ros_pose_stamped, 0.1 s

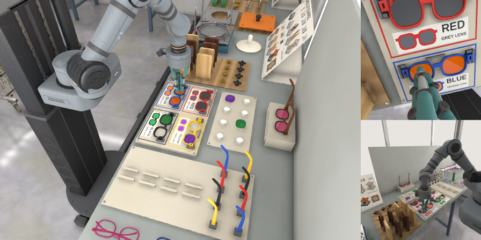R 389 220 21, 1 0 -100, 50 -86 0, 9. Camera 657 -666 768, -20 67 -72, 96 28 0
pose: {position: {x: 0.3895, y: 0.2199, z: 0.0207}, orientation: {x: 0.965, y: 0.261, z: 0.006, w: 0.001}}
gripper: {position: 0.0087}

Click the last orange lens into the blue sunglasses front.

pose: {position: {x: 0.3896, y: 0.2201, z: 0.0086}, orientation: {x: 0.965, y: 0.262, z: 0.003, w: 0.002}}
gripper: {position: 0.0094}
